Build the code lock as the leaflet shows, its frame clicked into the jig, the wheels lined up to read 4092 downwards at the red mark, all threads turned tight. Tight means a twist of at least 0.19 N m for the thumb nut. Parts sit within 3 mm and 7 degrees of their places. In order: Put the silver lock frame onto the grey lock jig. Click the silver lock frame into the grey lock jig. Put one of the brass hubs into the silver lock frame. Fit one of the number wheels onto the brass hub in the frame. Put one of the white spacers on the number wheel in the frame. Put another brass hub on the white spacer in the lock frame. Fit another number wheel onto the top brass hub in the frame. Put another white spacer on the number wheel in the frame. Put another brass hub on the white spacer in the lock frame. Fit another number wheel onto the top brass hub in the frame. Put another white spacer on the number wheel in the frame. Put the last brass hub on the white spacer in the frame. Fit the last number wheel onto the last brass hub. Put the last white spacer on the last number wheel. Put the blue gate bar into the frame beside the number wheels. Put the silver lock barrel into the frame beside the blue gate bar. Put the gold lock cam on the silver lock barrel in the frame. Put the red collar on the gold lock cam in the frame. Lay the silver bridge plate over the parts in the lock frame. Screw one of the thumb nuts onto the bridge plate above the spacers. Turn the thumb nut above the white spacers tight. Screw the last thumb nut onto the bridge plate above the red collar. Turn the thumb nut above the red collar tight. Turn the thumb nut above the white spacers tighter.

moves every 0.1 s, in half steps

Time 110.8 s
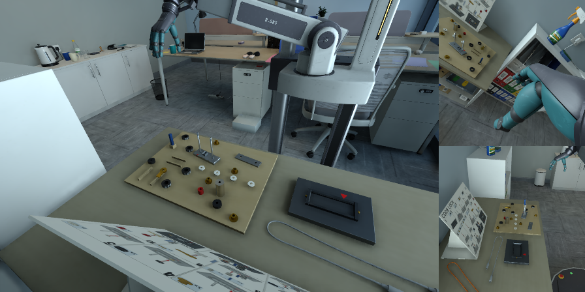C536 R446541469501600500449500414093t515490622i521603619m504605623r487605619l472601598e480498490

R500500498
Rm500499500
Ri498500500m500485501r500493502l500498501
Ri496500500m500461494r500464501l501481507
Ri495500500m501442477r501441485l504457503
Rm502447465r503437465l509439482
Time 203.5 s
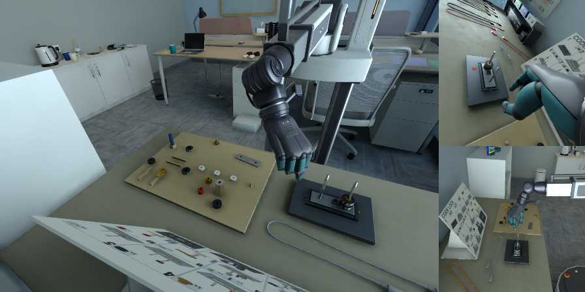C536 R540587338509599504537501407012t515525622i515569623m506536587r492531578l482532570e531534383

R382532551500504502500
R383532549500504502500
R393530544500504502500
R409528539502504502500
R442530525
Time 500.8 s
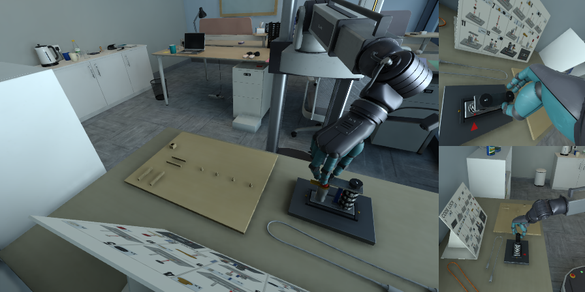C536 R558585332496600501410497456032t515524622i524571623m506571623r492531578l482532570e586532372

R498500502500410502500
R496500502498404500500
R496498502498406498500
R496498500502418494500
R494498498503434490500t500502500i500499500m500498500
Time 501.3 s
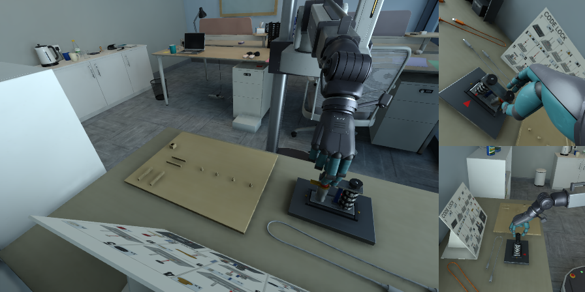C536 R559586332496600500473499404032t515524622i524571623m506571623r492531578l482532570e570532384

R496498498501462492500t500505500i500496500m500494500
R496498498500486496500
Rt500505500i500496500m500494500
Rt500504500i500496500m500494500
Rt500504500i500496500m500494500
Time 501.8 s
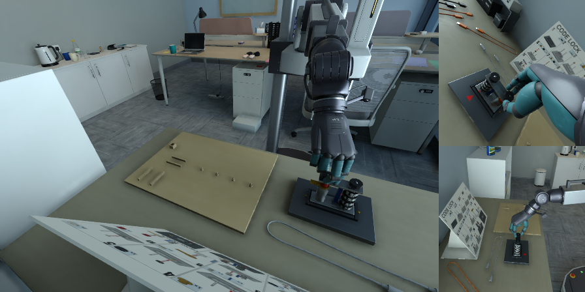C536 R558585332500600500490500401021t515529622i524566623m506564623r492531578l482532570e565532384

Rt500499500i500495500m500499500
Ri500495499
Ri500496499
Rt501509498i499498500m500494498
Rt502521493i498492498m500488495r500499496l501499498
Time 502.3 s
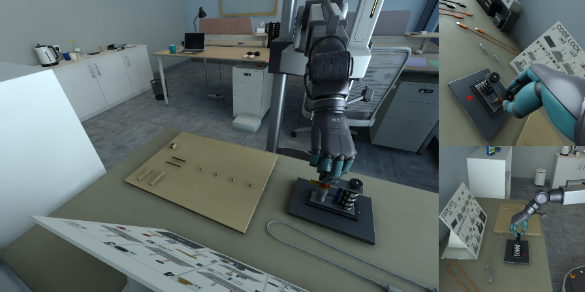C536 R558585332500600500489500401019t515528622i524562623m506563623r492531578l482532570e564532384

Rt503526490i497488497m499485494l501499496
Rt503528488i498486496m499484493r500499496l502499496
Ri498486496r500499496l502499496
R498500500500502498500r500499496l501500496
R498500500502518498500r500499496l501499496
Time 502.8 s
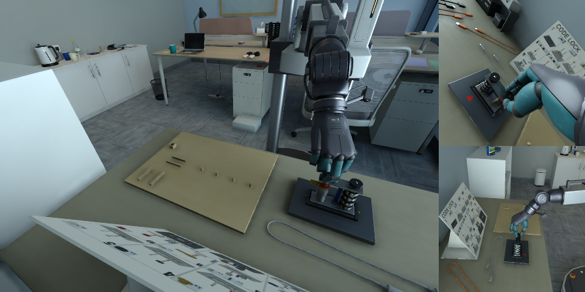C536 R558585332501600500487500401015t515531622i524560622m506562623r492530573l483531563e565532384

R498500500502534500500r500499496l501499496
R498500500500548502500r500499496l501500496
R498500500500558500500t505528487m499482492r500499496l500500497
R498500500500562500500t507532484i497485495m499480490r500499496
R498500500500564500500t509534482i496483494m500479489r500499496l500500498
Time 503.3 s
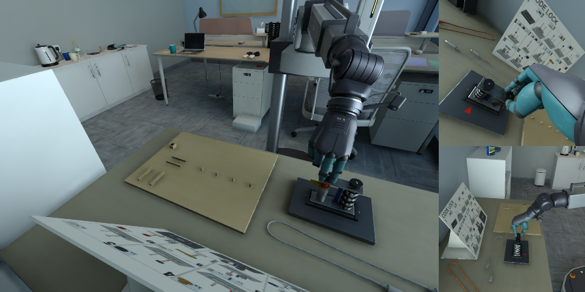C536 R558585332501600500446501416013t510533621i525559622m504562623r492528568l484530559e575532381

R496500500500562500500t511535481i496483493m501479488r500500496
R496498500502562500500t514534482
R496498500502564500500i495483494
R496500500502562500500t517533482i494484494m499476487r500501498
R496498500502556500500
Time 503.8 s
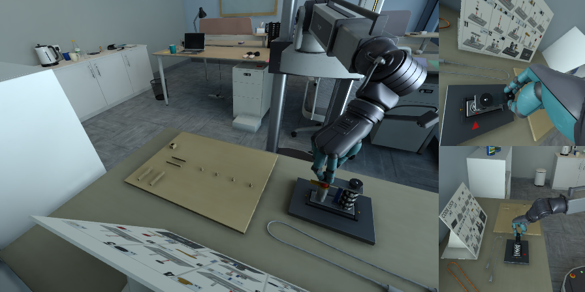C536 R558585332500600500409500459010t505535620i526556622m508564623r492528565l483531557e585532371

R496498502502544500500t520533482m497474487
R496498502500526500500t521534481r499500498
hold
Rt522535480i494484494m500476487
hold
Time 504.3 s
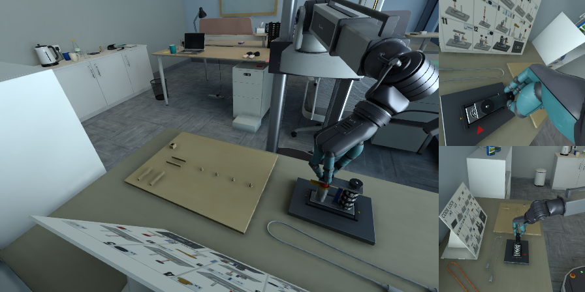C536 R558585331500600500402500479011t506534620i526557622m505563623r492529564l483531556e587532366

Rt522535479i494482492
Rt518533483i496481493m501481490l500500501
Rt507516494i498490497m501497498r500500499l500500501
Rt496500500i501498500m499507503r501500500l501500500
Ri499499500m499507503r501500500l501500500
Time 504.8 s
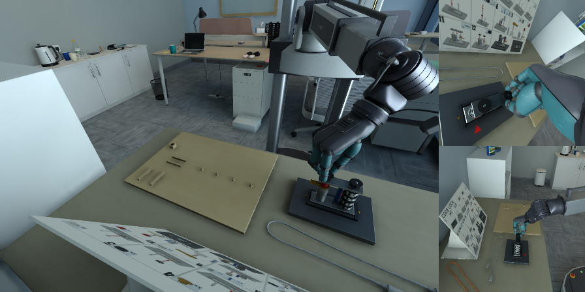C536 R558585333500600500402500479012t510532621i525562623m505557621r492529564l483530556e586532367

Rt497499499i500499500m499506502r499500500
Rr499500500
Rt501499499i500501500m499503500
Rt502495500i499506501m500506500r500500502l500500502
Rt506492501i500510500m501511499r500500503l500500505
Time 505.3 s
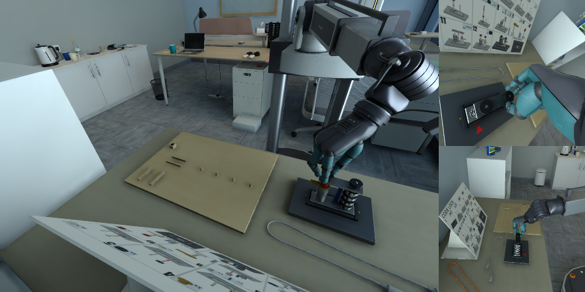C536 R558585332500600500402500479022t508528621i525565623m504567623r492528566l483530557e587532366

Rt507492501i499509500m502509500r500502509l499501510
Rt505496501i499504500m502504500l499501507
Rt503500500m501499500r500501505l500501505
Rt501501500m501498500r499501505l500501506
Rt501501500i500500499
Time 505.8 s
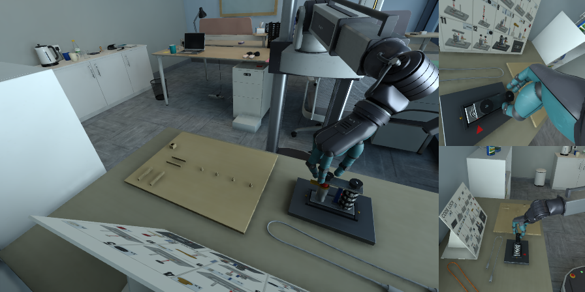C536 R558585332500600500402500479033t514524622i524571624m506572623r492530576l482531567e587532366

Rl500501502
Rr500501501l500501502
hold
hold
hold
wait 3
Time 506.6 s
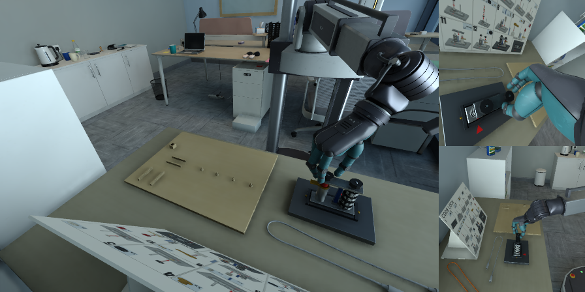C536 R558585332500600500402500479033t515524622i524571623m506571623r491532578l482532570e587532366

R500500500502472506500
R500502500505442512500
R498502502503422508500
R498500502500408502500
R498498502498400498500
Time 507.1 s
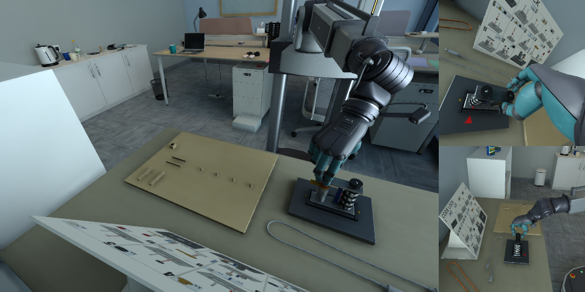C536 R558586332495600501428497431033t515524622i524571623m506571623r491532578l482532570e582533378

R496498502498400498500
R496498500502414494500
R496498498503432490500t500501500m500498500
R496498498501460492500t500504500i500497500m500495500
R498498498500486496500m500495500
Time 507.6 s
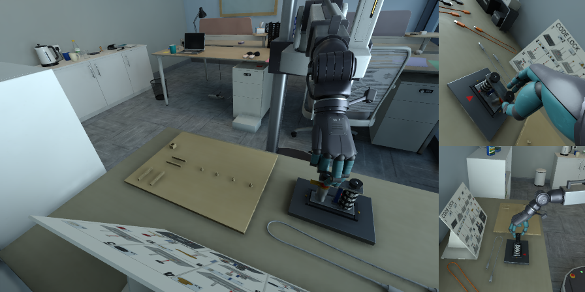C536 R558585332499600501488500401030t515525622i524571623m506570623r491532578l482532570e565532384

Rt500504500m500495500
Rt500504500i500497500m500495500
Ri500497500m500495500
Rt500504500i500497500m500499500
Rt500499500i500497500
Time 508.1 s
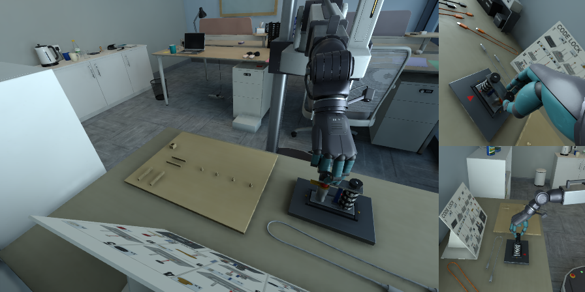C536 R559585332500600501490501401021t515529622i524566623m506565624r491532578l482532570e565532383

R498500500i500497500
Ri500497500
Rt500499500i500497500
Ri500496499
hold
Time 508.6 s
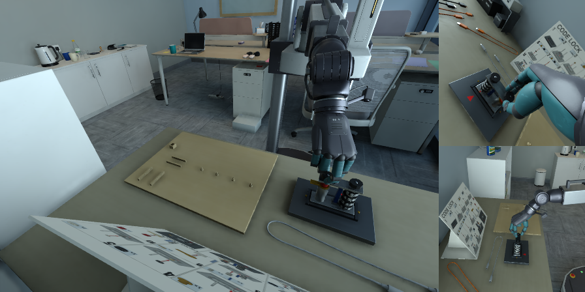C536 R559585332500600501490501401021t515528622i524562623m506565623r491532578l482532570e565532383

Rt500501500i500501500m500498499
Rt502516495i499494499m500491497r500499498l501500499
Rt503527489i498488497m499485494r500499496l501499496
Rt503523491i498489497m499487495l502499496
Rt503525489i498488496m499485493r500499496l502499496
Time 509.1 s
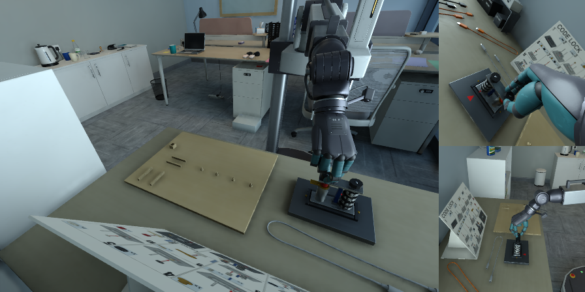C536 R559585332500600501490501401015t515531621i524560622m506563623r491531576l483531567e565532383

R498500500500504500500r500499496l502500496
R498500500500518500500t503526489i497487496m500485493r500499496l501499496
R498500500500534500500r500499496l501499496
R498500500500548500500r500499496l500499496
R496500500500558500500t506527488m499484493r500499496
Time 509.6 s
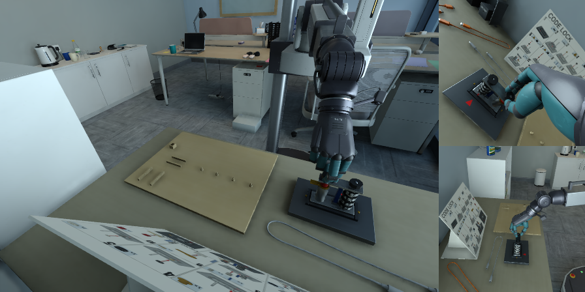C536 R559585332500600500467500406015t511532621i524559622m507564623r492529571l484530561e570532383

R496500500500562500500t509530485i497485495m498481491r500499496l500500498
R494500500502564500500t512534483i497484494m498478490r500499496l500501498
R492500501502564500500t514536481i497484494m498476488r500500496
R490500503502564500500t509536481i497484494m498473487r500500496
R492500505502564502500i497487495m496472487
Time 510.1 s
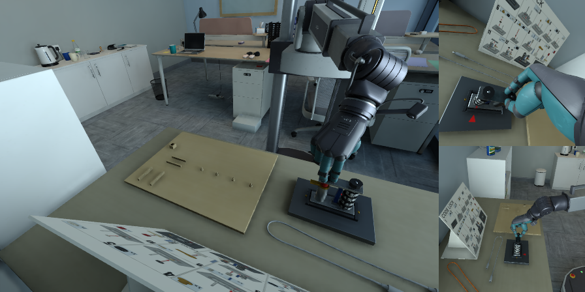C536 R559585331501600500421501439011t512533621i524553621m508565624r492528566l483531557e582532376

R490500505502564502500t511537480m497471485r500500497
R490500507502556500500i496491496m497470484
R490500507502544500500
R493500509502526500500t514537479i497493497m498469483
Rt502534481i498489495m497471487
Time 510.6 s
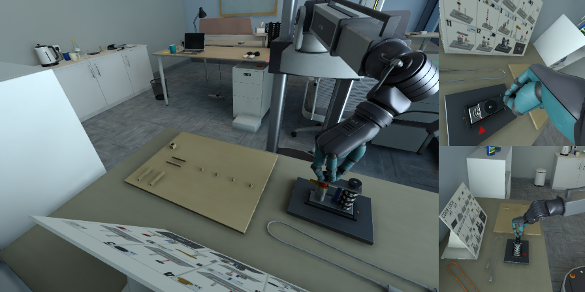C536 R559585330500600499403499477003t519538620i522548619m508565624r492528565l483531557e587532366

Rt501531481
R503500508502502498500t499521487i498482492
Ri502480492
Rt500519488m499481490
Rt498510494i500486495m499489493r500501502l500500502
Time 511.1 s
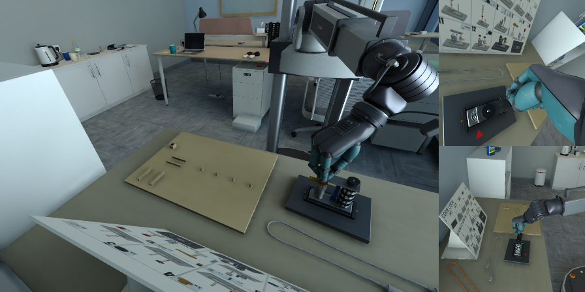C536 R557585331500600500402500480000t520551616i521558622m506556623r492528565l483531557e586532366

Rt496490503i502500500m500503499r500500505l500500508
Rt495475506i502511501m501513500r499501509l499501512
Rt495474506i501512501m501514500l499500508
Rt493470506m500513500
R502502504t493475503m500505500r500501503l500501502
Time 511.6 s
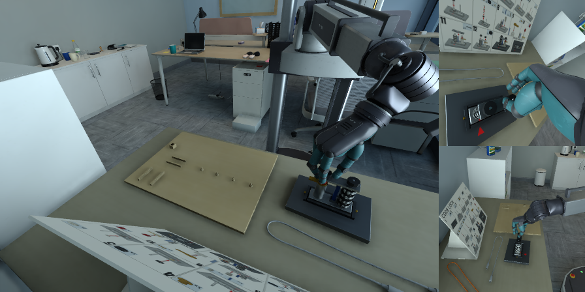C536 R558585331500600500402500480021t518533620i523568623m506569623r491529574l482531566e587532366

Rt497491501l501501502
Rt500501500m500499500l501501502
Rt501506500r500501502l500501502
Rl500501502
hold
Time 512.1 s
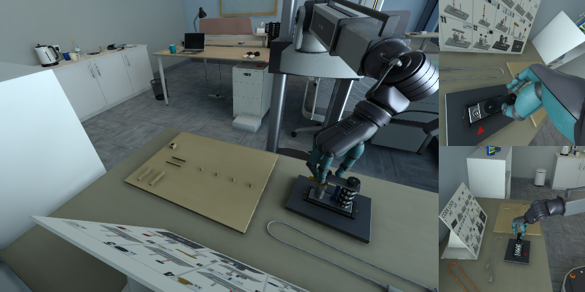C536 R558585332500600500402500480035t514522622i524571623m506572623r491531577l482532568e587532366

hold
R497500510502476506500l500500501
R497498518505448512500
R499498516503428508500l500500501
R498500506500418502500
